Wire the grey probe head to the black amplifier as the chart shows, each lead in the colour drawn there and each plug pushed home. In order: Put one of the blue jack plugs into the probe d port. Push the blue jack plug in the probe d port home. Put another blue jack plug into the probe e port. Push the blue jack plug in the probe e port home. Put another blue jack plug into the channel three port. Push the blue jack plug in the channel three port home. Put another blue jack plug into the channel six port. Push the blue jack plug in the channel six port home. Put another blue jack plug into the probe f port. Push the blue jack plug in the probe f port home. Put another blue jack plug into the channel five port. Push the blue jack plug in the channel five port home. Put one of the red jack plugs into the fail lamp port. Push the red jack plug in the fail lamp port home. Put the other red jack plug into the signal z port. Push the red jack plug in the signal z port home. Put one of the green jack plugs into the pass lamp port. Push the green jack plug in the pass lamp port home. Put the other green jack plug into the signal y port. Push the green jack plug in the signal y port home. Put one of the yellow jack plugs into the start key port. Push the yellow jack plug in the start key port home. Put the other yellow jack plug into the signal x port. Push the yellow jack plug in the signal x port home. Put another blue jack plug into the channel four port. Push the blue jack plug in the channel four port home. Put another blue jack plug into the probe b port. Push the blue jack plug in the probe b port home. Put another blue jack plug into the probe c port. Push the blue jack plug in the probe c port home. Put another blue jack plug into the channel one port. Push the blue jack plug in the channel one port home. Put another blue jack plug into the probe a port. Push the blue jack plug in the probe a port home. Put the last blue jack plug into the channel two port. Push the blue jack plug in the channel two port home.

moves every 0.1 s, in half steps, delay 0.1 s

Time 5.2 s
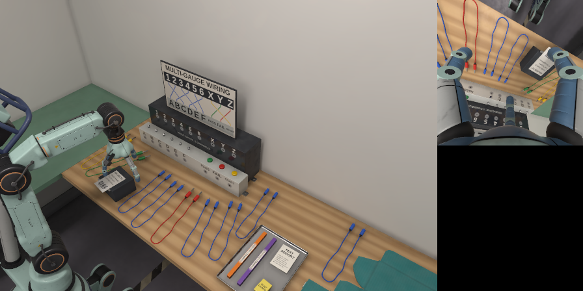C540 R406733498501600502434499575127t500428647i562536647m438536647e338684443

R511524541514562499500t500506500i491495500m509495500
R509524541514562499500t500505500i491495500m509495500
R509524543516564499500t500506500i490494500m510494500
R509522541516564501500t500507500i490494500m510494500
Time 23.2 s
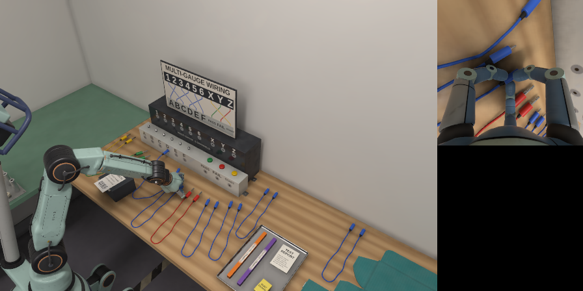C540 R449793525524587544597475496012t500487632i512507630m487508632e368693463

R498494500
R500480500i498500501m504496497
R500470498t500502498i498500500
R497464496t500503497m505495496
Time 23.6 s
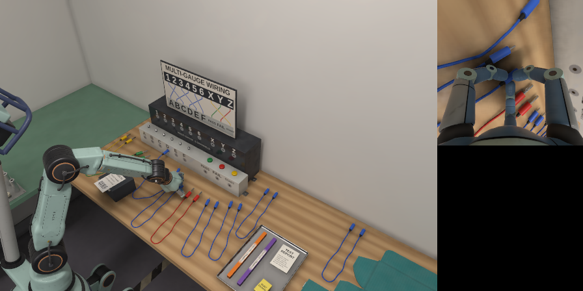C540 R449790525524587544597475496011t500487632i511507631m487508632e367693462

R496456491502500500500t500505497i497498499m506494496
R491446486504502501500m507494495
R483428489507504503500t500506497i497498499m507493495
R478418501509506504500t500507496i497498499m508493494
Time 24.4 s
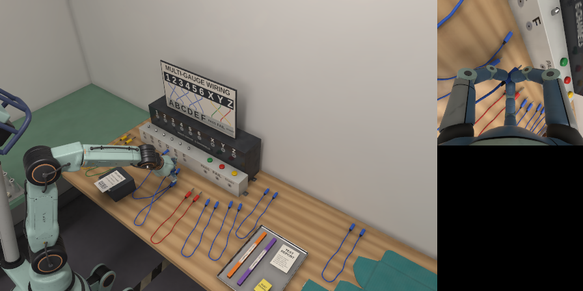C540 R441768533522581554597483485009t500487632i508505630m488508633e357689457

R469506594523512514500t500509493i496498498m511489490
R474516591521510514500t500510493m511489489
R484542579519508514500
R494564560515506511500m511488489
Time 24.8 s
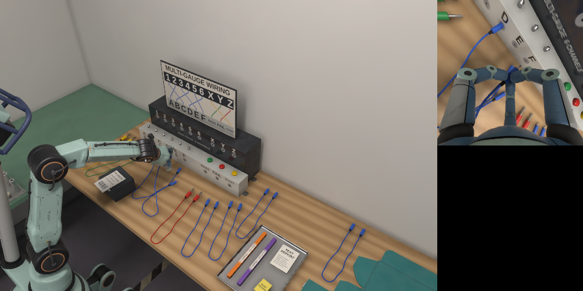C540 R435770554519574564597497475008t500487632i507505629m488508633e362691462

R500566541509504506500i498499500
R503552522505502503500
R502528508
Rt500507494i503502503m508490491
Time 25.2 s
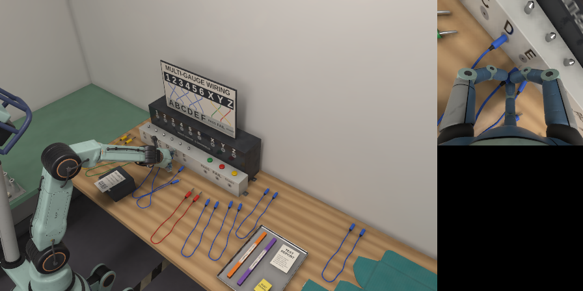C540 R435782561518572568596503472008t500487633i507505629m488508633e367695467

R500502500
Rt500508494
hold
R500500502
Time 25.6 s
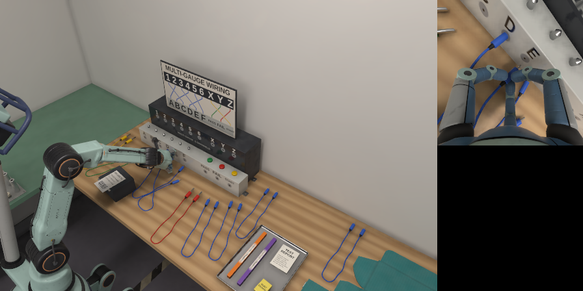C540 R435783561518571568596503472010t500487632i509506631m488508633e367695467

R502500510t500508494i500500501m509489491
R504500520
R506500519
R507500513
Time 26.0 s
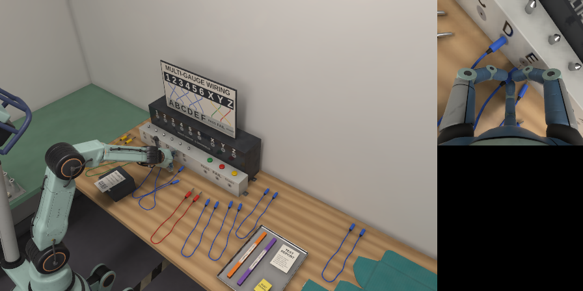C540 R436783565518571568596503472010t500487632i510506632m488507632e369696469

R506498507502500500500
R506500507
R505500505
R503500504
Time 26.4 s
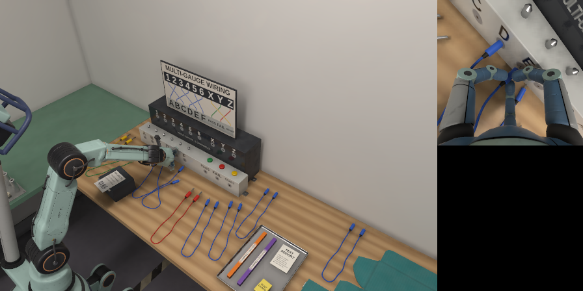C540 R437783566518571568596503472010t500487632i510507632m487507633e370697470

R503500504507502494500t500509493i499499500m510489490
R503502504512502491500t499510492i498498499m511489489
R502502502514502489500i497497498m512488488
R504500501512504489500t499511492i496497498
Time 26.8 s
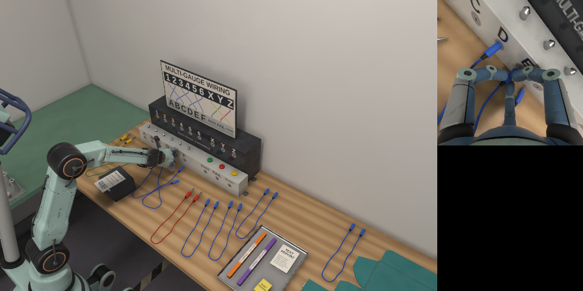C540 R437783566522565573596500471010t500487632i509506632m487507632e369696469

R502500502512504489500t499511492
R502500502512504489500t499511492i498498499
R505500503510504490500
R504500501510504490500
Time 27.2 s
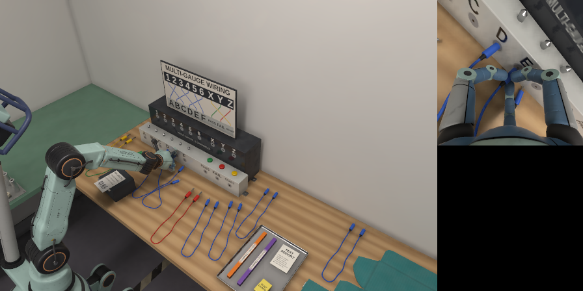C540 R437783567529557577595495468009t500487632i508505631m487506632e368696469

hold
hold
Rt499511492i499500500
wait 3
R500500500t499508494i500500501m510492491
R498500500t500503498i500500501m503496497
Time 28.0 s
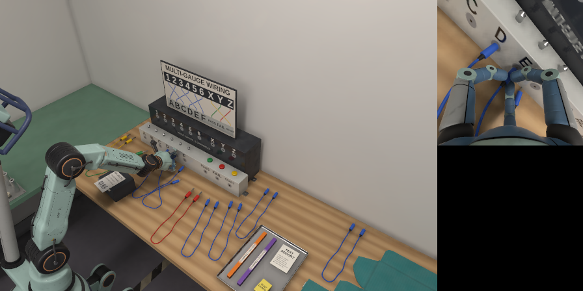C540 R438783567531554578594494467009t500487632i508505631m487507632e368696469

Rt500499500i501501500m499500500
Rt500496500i503502500m497501500
Rm497501500
Ri503501500
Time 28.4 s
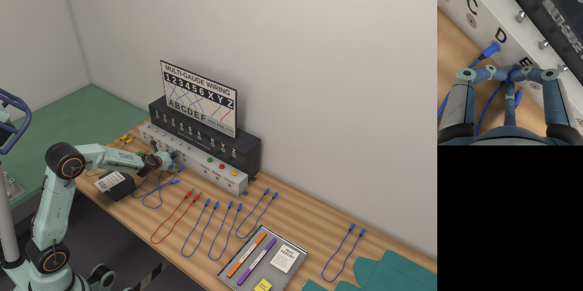C540 R437783567531554579594494467013t500484632i509506631m485508633e368696469

hold
hold
R500500498
R496500493498502502500
R493500487497504505500
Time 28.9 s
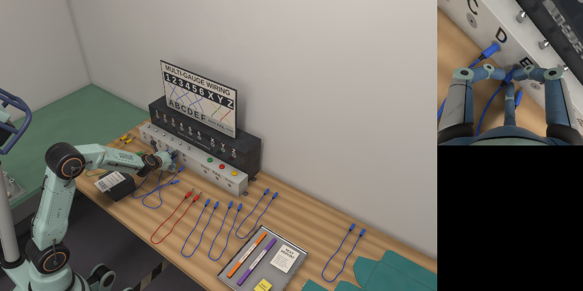C540 R437783566531554578594494467017t500483632i512506631m484508633e368695469

R489504488497504505500i502502500m501500500
R489508488497504505500i503502501
R492506493496502503500
Ri502501501
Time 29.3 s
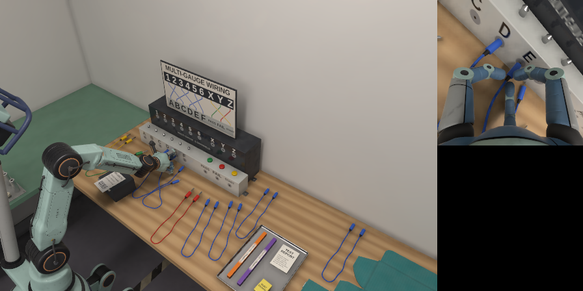C540 R435784564531557576593496464018t500483632i513508632m484508633e366694467

hold
R500500500t500505500i496498500m504498500
hold
Rm505498500
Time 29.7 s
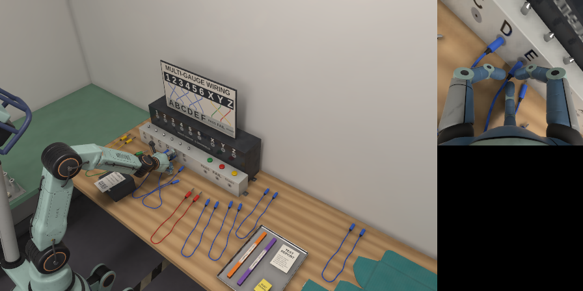C540 R435784564531557576593496464015t500485632i513508632m486508633e366694467

Rt500504500i496497500m505498500
Rt500504500i496497500m504498500
Rt500504500i501500500m504497500
Rt500499500i499500499m501499499
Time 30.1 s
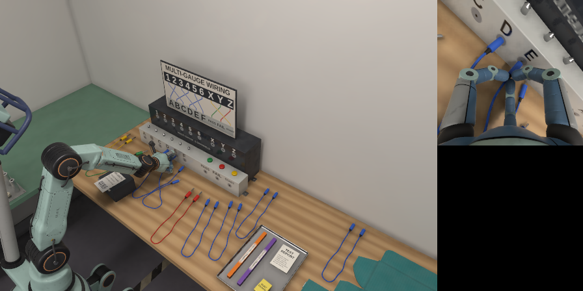C540 R435784564531557576593496464005t500490633i509505633m491506633e366694467

Rt500504497i494496496m506496495
Rt500505497i492496496m507496495
Rt500506497i492496496m507495495
Rt500505497m507495495
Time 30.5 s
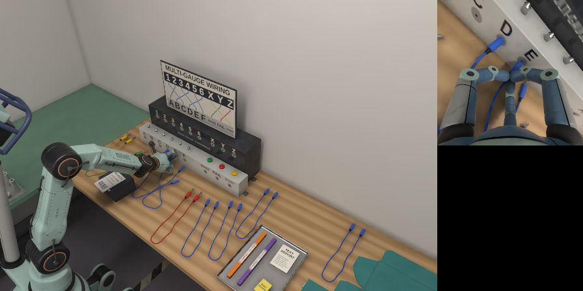C540 R435784563531557576593496464001t500490632i505503630m492506633e366694467

R500496502
R502494502t500506496i495497496m509494493
R505494505t500507495i493496495m510493492
R506498509i493496494m511493491
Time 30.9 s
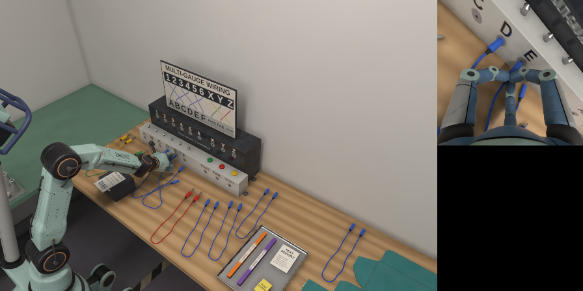C540 R435783563531557576593496464001t500490632i505503630m492506633e366694467

R506500511t500508494i492495494m512492491
R508502511t500509494i492495494m513492490
R511502512t500510494i491495494
R511502514t500510493i491495493m514492489
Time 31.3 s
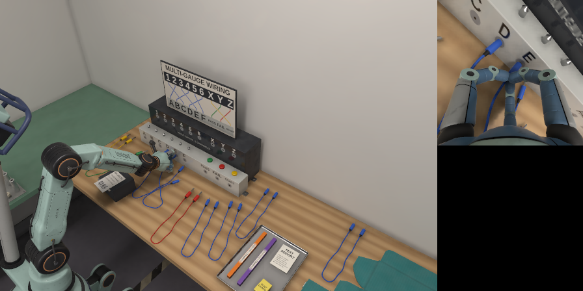C540 R436783564531557576593496464001t500490632i505502630m491505633e367695468

R512500516t500511493m515492489
R512502516
R509504512
hold
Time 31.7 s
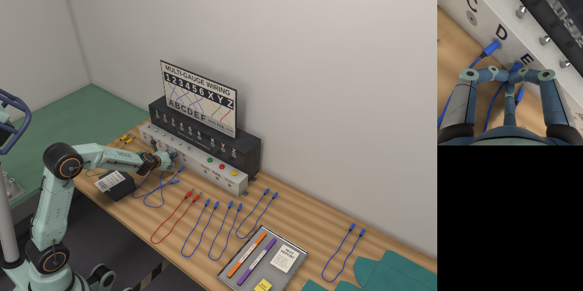C540 R437783565531557576593496464001t500490633i504502629m490504633e367695469

hold
R503502505
R500500500
R500500500t500507495i495497496m511495492
Rt500500498i503502500m502499497
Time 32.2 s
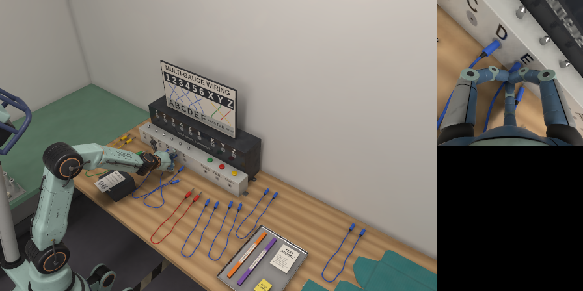C540 R437783565531557576593496464001t500490633i504503630m491505633e367695468

Rt500495499i509505502m496503499
Rt500494500i509505503m495503500
Rt500494501m495503501
Rt500498500i503502501
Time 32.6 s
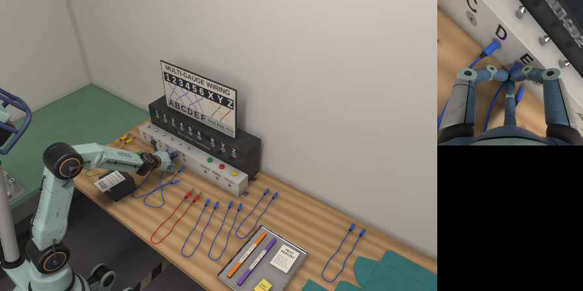C540 R437783565531557576593496464013t500485632i512507632m488507632e367695468

Rm499501500
R498500498t500498500i503502500m498501500
R494496493
R490490490498500500500i502501500
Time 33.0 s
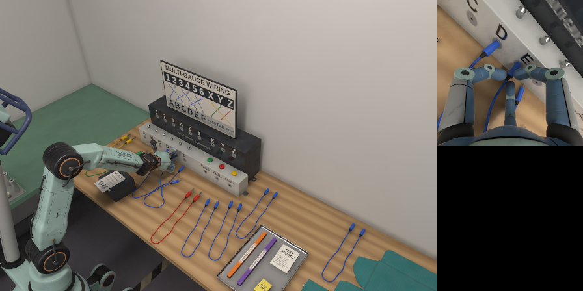C540 R436783565531557576593496464018t500483632i515509633m485509633e366695468

R490486490493498504500
R494486491487498505500
R496488493483498506500
R496488491481500506500
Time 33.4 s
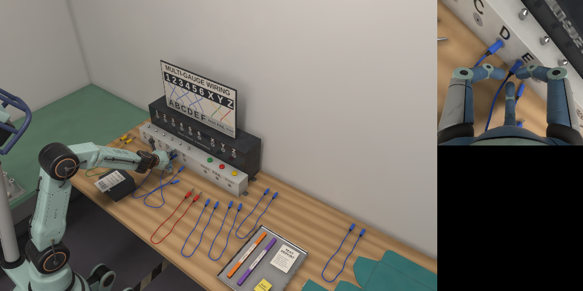C540 R435780563529563572594496466021t500482632i516509633m484509633e364693465

R497484486479502506500
R496482482475502507500
R496482478471502508500
R496482472469504508500
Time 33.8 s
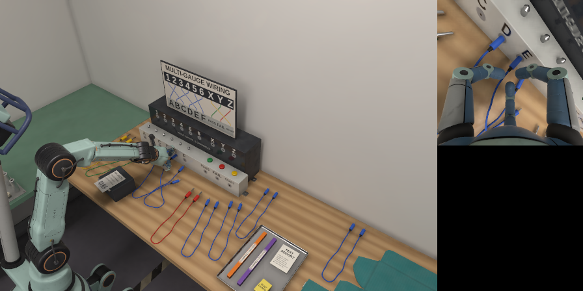C540 R433777559526576560594495466021t500482632i516509633m484509633e362692464

R499484447470516502500
R500490420471528496500
R499494408476534491500
R502504410479536488500
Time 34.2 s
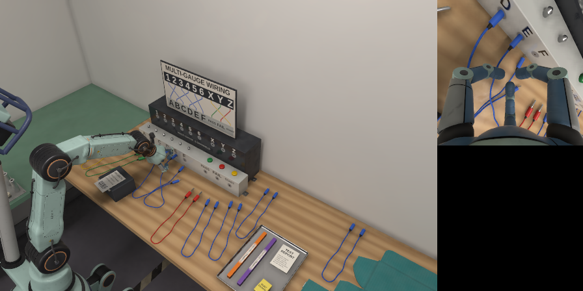C540 R433774545533586539588487455021t500482632i516509633m484509633e357689459

R507518433483528489500
R509528463488514492500
R507524484493506497500
hold
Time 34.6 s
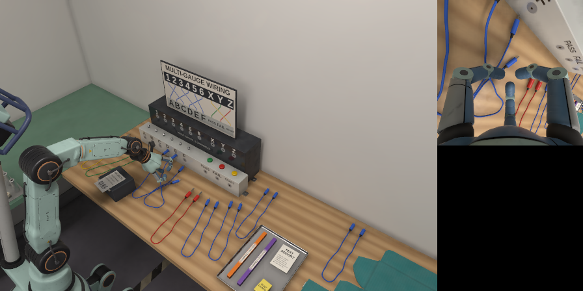C540 R435778533544587524579476443021t500482632i516509633m484509633e355688457

R500502498
hold
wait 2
R511510502504498511500
R522518506509498525500
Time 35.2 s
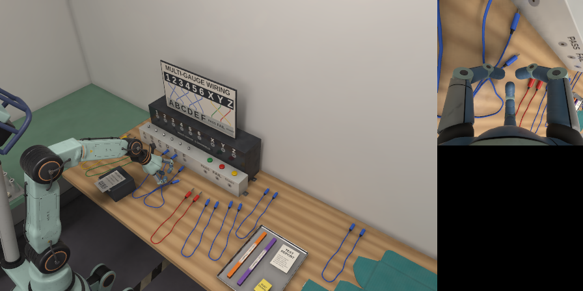C540 R435779533543587523579476443021t500482632i516509633m484509633e356689458

R535526509510500537500
R537530513507500542500
R531528514503500534500
R522524510499500523500
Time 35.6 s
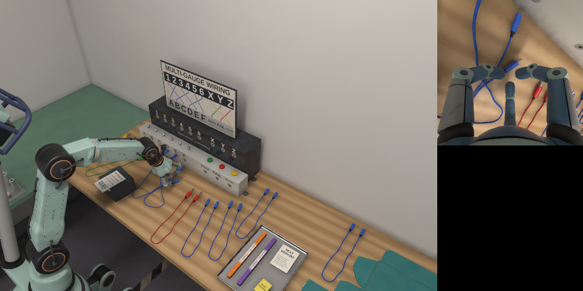C540 R442785535518594528582502442021t500482632i516509633m484509633e368695466

R513522503499500513500
R505522503499500506500
R500522500
R500520500
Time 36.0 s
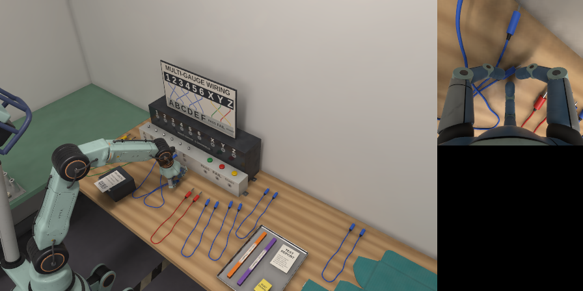C540 R444790536510596527581508442021t500482632i516509633m484509633e373698469

R501520496
R505516493
R509510484
R511508475
